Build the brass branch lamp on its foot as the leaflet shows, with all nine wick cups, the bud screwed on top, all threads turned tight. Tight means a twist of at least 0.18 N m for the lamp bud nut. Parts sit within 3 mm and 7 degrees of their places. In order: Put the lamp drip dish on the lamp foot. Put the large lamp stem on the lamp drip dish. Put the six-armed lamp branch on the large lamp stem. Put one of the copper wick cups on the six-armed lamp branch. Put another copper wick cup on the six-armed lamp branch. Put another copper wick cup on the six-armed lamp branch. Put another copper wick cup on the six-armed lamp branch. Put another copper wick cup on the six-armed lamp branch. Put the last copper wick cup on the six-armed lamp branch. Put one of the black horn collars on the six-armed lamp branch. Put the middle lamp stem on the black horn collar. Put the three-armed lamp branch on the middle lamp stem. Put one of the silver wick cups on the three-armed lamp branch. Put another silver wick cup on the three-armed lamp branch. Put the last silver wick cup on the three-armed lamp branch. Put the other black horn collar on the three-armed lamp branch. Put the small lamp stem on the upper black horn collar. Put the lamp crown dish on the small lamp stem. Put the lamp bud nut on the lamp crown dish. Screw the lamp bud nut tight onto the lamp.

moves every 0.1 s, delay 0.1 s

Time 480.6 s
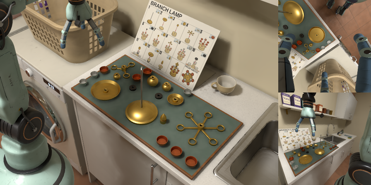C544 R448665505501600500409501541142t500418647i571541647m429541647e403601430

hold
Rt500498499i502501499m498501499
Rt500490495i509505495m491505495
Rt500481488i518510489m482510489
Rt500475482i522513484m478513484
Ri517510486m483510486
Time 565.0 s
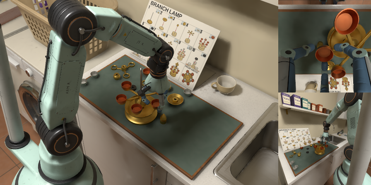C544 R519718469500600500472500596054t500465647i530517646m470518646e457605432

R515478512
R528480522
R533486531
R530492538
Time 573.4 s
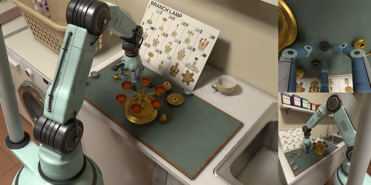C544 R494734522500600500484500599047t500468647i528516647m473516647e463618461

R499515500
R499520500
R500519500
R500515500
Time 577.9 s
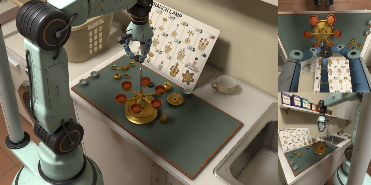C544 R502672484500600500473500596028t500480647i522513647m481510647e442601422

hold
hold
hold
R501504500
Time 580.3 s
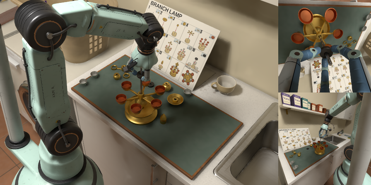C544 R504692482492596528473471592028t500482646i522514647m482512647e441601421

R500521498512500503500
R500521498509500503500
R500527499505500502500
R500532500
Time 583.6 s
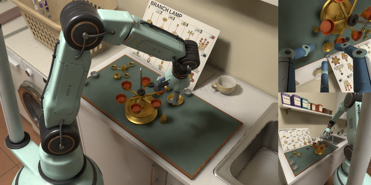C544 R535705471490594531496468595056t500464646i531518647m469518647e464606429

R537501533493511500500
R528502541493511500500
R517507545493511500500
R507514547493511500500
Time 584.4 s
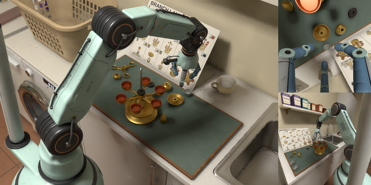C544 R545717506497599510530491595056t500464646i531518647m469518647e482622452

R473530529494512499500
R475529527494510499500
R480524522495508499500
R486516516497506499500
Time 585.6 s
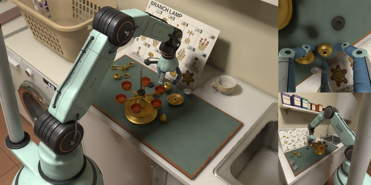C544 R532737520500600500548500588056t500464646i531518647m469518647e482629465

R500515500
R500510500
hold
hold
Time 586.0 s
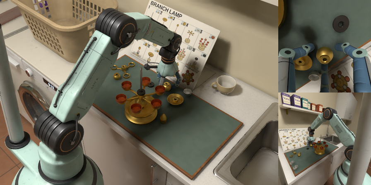C544 R532742520500600500547500588056t500464646i531518647m469518647e483631466

Rt500505500i494497500m505497500
Rt500511500i489494500m511494500
Rt500511500i489494500
Rt500511500i491495500m510495500
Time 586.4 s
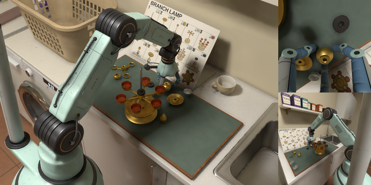C544 R532742520500600500547500588042t500471646i525514647m474515647e483631466

Rt500499499i498499498m503498498
Rt500501498i494497496m506497496
R500501500
Ri494498497
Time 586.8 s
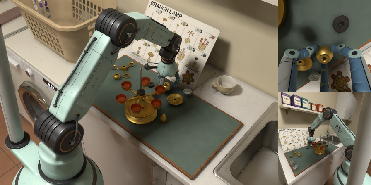C544 R532742520500600500547500588037t500473646i523512646m476513646e483631466

Rt500504499i494498498m507497498
Rt500504498i493497497m508497497
Rt500505498i492497497
R500498500m509496497
R500491500
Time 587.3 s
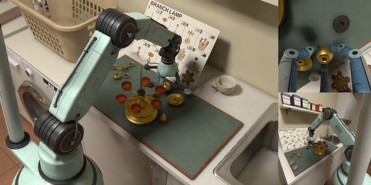C544 R532742520500600500547500588036t500474645i523512646m477513646e483631466

R499482499
R495470494
R490459488500499500500
R486454482
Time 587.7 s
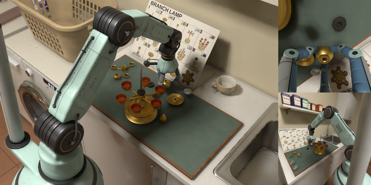C544 R531735519500600500547500588036t500474645i523512646m477513646e480627463

R483455479499499500500
R482455478499498500500
R483455479
R483455479500499501500
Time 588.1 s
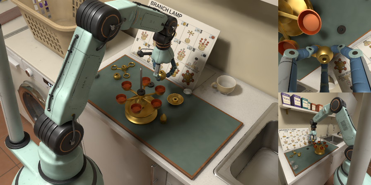C544 R524712509501600500545500589036t500474645i523512646m477513646e467613449

R483455478500498501500
R483455478
R482456479499499500500
R482455479499498500500
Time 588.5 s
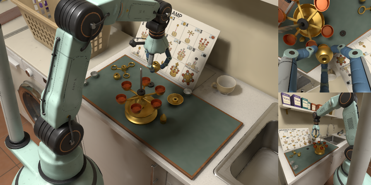C544 R517695500500600501544499590036t500474645i523512646m477513646e459607440

R482456478
R481460476500499501500
R480466475500499501500m509497497
R482479479
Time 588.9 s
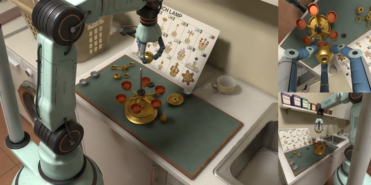C544 R507674489500600501542499591036t500474645i523512646m477513646e445602425

R486491484499499500500
R493497492
hold
hold
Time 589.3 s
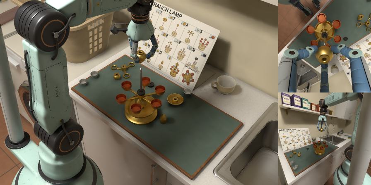C544 R502670483501600500541500591036t500474645i523512646m477513646e441601421

R501500500500500501500
hold
R500502500
R501508501500500499500
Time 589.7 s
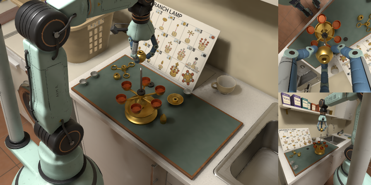C544 R503671483500600500541500591036t500474645i523512646m477513646e442601421

R501513501
R501515501
R501514500
R501511500
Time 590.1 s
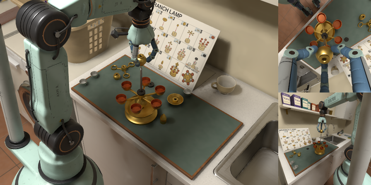C544 R503676484500600500541500591036t500474645i523512646m477513646e442601422

R500507500
R500506500
R500504500
R500502500
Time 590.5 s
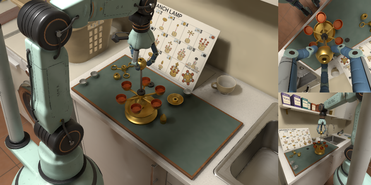C544 R503680484500600500541500591036t500474645i523512646m477513646e443601422

hold
hold
hold
R500505500496500497500
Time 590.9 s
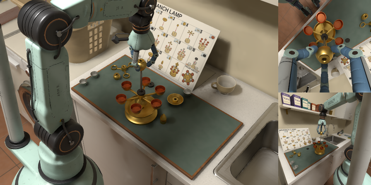C544 R503680484500600500541500591036t500474645i523512646m477513646e443601422

R499510501492500494500
R499514502491500493500m508496497
R499515501490500493500i491497497
R499516500489500492500
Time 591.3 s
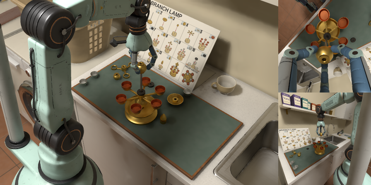C544 R503686484510599487541508591036t500474645i523512645m477513646e445602425

R499517501489500492500
R499516501489500493500
R499516501489500493500i492498498
R499517501490500493500
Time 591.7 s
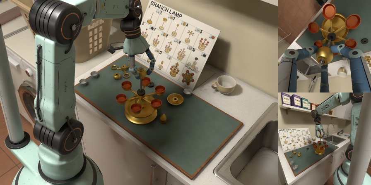C544 R503692484520594473542517589036t500474645i522512645m476513646e448603430

R499517500491500493500i493498498
R499520500
R499525500498500499500m509496496
R499525500i494497498
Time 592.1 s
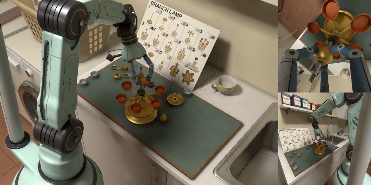C544 R503702484527589463544523587035t500474645i522513645m477513646e452605439

R499523500
R499516500
R500509500t500503499i495498498m506497497
R500503500t500501500i498499500m502499500
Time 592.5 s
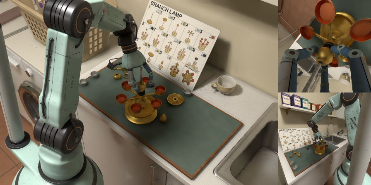C544 R503710484527589463544523587035t500474645i522512645m477514646e453606442

Rt500499500i501501500m499501500
Rt500497500i503502500m497501500
Rt500495500i504503500m496502500
Rt500492501i507504500m493503500
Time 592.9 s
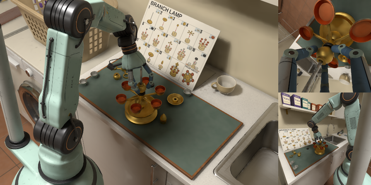C544 R503710484527589463544523587042t500472645i525514646m474515646e453607442

Ri507504500
Ri505503501m496502501
Rt500498501
R500499500
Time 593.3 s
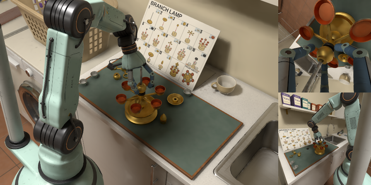C544 R503710484527589463544523587055t500465646i531518646m469518647e453607442

R500498500
R500498500t500499500
R500498500
R500498500
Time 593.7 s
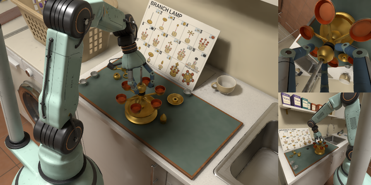C544 R503709484527589463544523587056t500464647i531518647m468518647e453606442

hold
hold
hold
R496492505
R491484512t500505500i496497500m505497500
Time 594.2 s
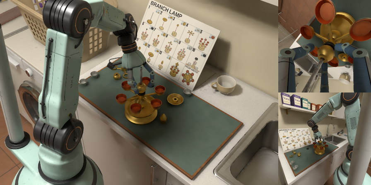C544 R503709484527589463544523587056t500464647i531518647m468518647e453606441

R488480523501499501500
R486482533503499503500t500505500i496497500m505497500
R487494541505498505500t500505500i496498500m505497500
R489508544506497506500t500501500i499500500m502500500
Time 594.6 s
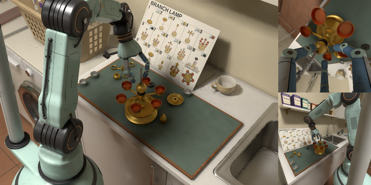C544 R498701493525590465543522588047t500468647i528516647m473515647e452607443

R490518545506497506500t500504499i494497498m506497498
R490522544507497506500t500502500i497499500m502499500
R490524543507497506500t500503499i496498499m505497498
R490524543508496506500t500506498i494496498m507496497
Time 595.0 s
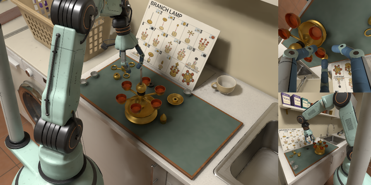C544 R493707513518595474537518591038t500472646i523514646m478513646e455612454

R490524543508496506500t500501500i499499500m501499500
R490525543508497506500t500499501i502501501m497502501
R491525542508497506500m495503502
R491525543508496506500
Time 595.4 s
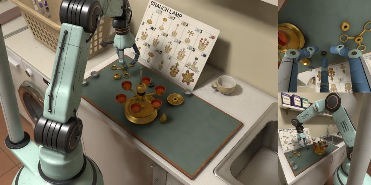C544 R488719535510599486530510595034t500474646i522512646m479512646e458622470

R491524542508496506500
R491523539507497505500
R493519532506498504500
R496514523505498503500
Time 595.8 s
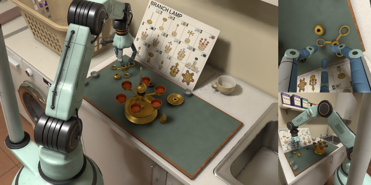C544 R484728551503600495525504597037t500473646i523513646m477513646e459629478

R498507512
hold
R500500500
hold
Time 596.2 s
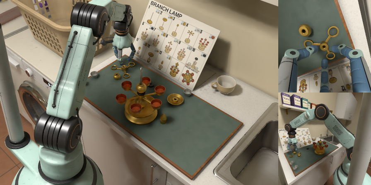C544 R483732557500600499523501597037t500473646i523513646m477513646e460633482

R500501500
R500507499
R499514499
R499519499
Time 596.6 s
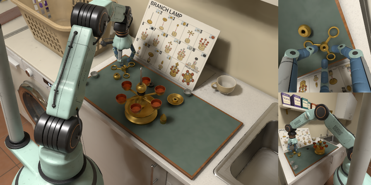C544 R483734557500600499523501597037t500473646i523513646m477513646e460633482

R500520499t500505500i495497500m504497500
R500516499t500512500i490494500m510494500
R500510500i490494500
R500505500t500501499i499500499m501500499
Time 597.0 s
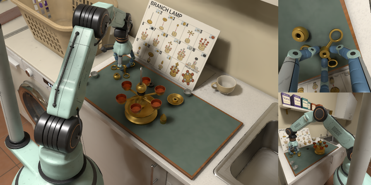C544 R482742557500600499523501597022t500482647i516509647m482510647e461636484

Rt500501498i497498497m505497496
Rt500506495i491495493m511493492
Ri491495495m511494494
R500498500m510494495
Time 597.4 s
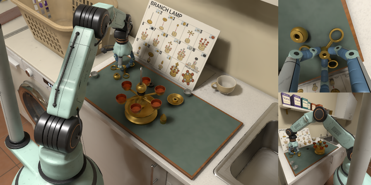C544 R482742557500600499523501597021t500482645i515508644m483510645e461636484

R500490500
R501481498
R504472490501497500500
R508465481500495500500i491496496m510493495
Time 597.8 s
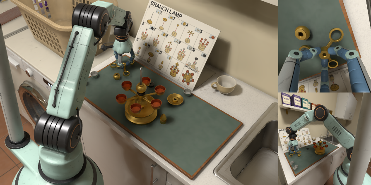C544 R483737556500600500523500597020t500482645i515508644m483510645e461635483

R512462473500493500500t500508497i489495495m512492494
R515463468500492500500t500510496i488494494m514491493
R516463466499492500500t500510495i487493493m514491492
R515464466499491500500
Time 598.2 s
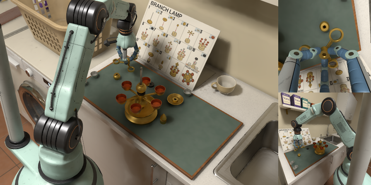C544 R488721544500600500512500599020t500482645i515508644m483510645e461623471

R515465466499491500500
R515464466499491500500t500510495
R515464466499492500500
R516464466500492500500
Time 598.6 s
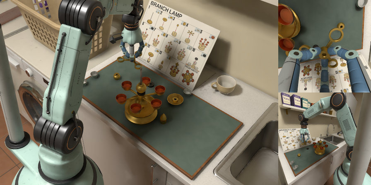C544 R496703527500600500497500600019t500482645i515508644m484510645e458612453

R516464466500491500500
R515464467499491500500
R515464467499492500500
R515464466499492500500
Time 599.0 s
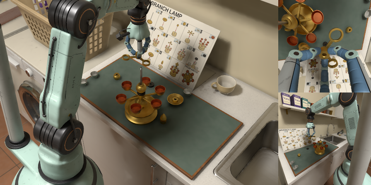C544 R502689513500600500485500599019t500482645i515508644m484510645e456607443

R513466464499491499500
R509469461500491499500
R501476458500492500500
R494483457499492500500
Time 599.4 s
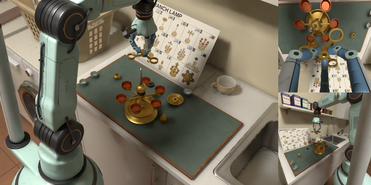C544 R506674494501600501471500596019t500482645i515508644m484510645e448603429

R491491466499494500500
R491497477499496500500
R495500489
hold
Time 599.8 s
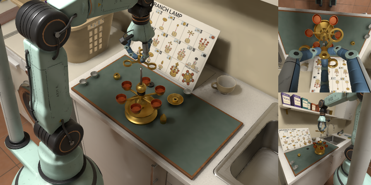C544 R503672483501600500465500594019t500482645i515508644m484510645e442601422

hold
hold
R500504500
R500510501
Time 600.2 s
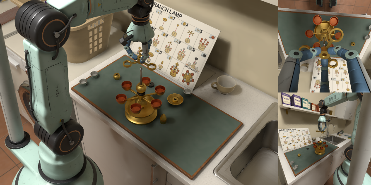C544 R503672483501600499465501594019t500482645i515508644m484510645e442601421

R501513501499501499500i487495493m514490492
R501513501
R500511500
R500508500
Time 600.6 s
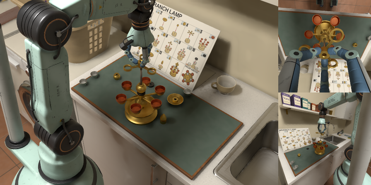C544 R503678484501600498466502594019t500482645i514508644m483509645e443601422

R500506500
R500505500
Ri488494494
R500500500
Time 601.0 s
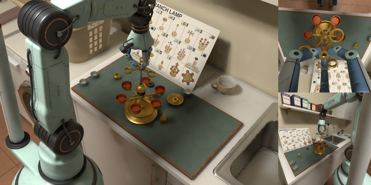C544 R503681484501600498466502594019t500482645i514508644m483509645e443601422

hold
hold
R500507500
R500515500
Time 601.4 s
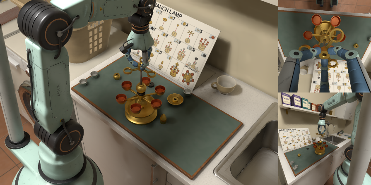C544 R503682484502600499466502594019t500482645i514508644m483509645e443601423

R500524500
R500530500
R499531499
R499528499
